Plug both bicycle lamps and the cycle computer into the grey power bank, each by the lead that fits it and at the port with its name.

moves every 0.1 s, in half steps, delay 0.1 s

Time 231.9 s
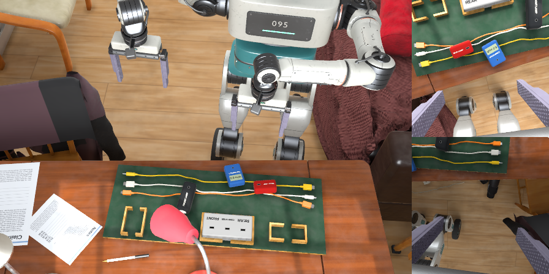C554 R449761491500600500401500516128e430703563 L535779459500600500401500516128e608724470

hold
B498500506
B493500520
B487500537
R503498501 L503498501 B483499551
R504498498 L503500501 B480499559
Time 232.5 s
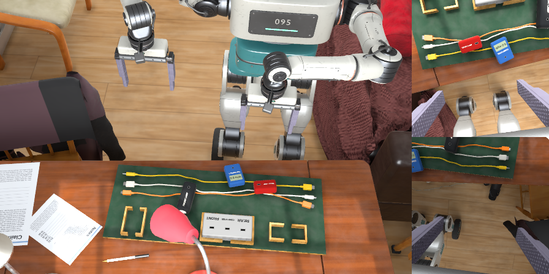C554 R458761485500600500400500506128e432703555 L546779462500600500400500506128e618724480

L502500499 B480499558
R500500500 B483499550
B488499537
R497502499 B494500519
R497502499 L497502499
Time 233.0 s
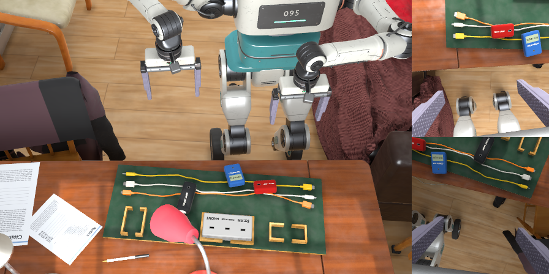C554 R473761478500600500401500490128e436703542 L565779470500600500401500490128e633724499

R498502501
L498500501
hold
R500498500
hold
hold
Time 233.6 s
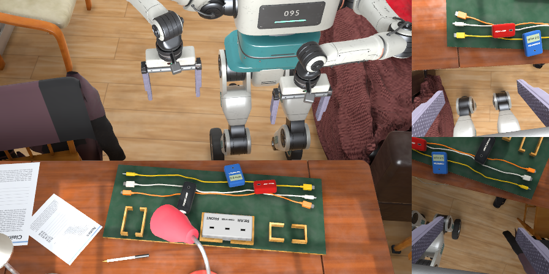C554 R473761478500600500400500490128e436703543 L564779469500600500400500490128e632724498

L510500511
L519500524
L535500540
L548500556
L562500571
